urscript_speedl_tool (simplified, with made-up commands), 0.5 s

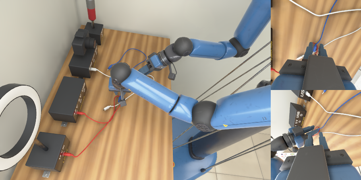R 85 594 479, -69 71 -14, 55 64 54, 24. L 1 680 433, 1 97 26, 100 0 -2, 24. Base. Camera 731, 9 83 55, 99 -11 0

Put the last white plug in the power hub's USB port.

right: speedl(in_tool([0.009, -0.006, 0.013, 0.06, -0.12, -0.13]), a=5)
right: rq_move(191)
left: speedl(in_tool([-0.006, -0.007, -0.005, 0.06, 0.00, -0.21]), a=5)
left: rq_move(191)
set_base([0.000, 0.000, 0.000])
